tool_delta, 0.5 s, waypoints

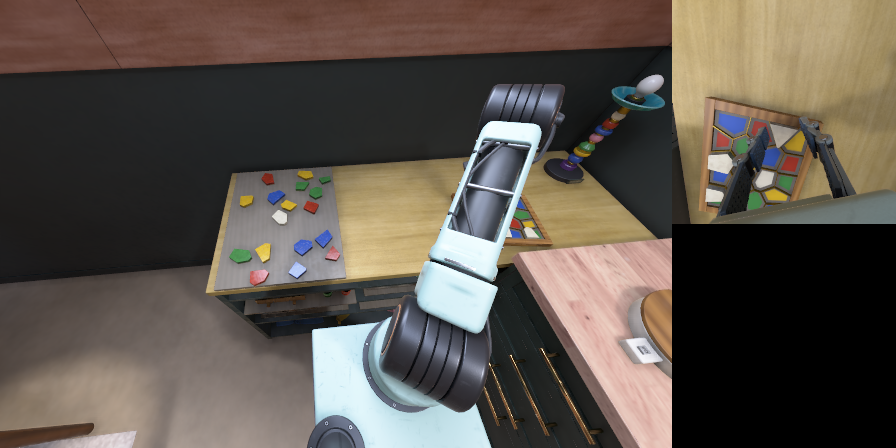R 478 647 576, 0 100 0, -45 0 89, 55. Base. Head -6 54. Camera 1541, 0 81 58, 100 0 0

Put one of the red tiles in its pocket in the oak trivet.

R680514491500501476500 B500500500 E500499
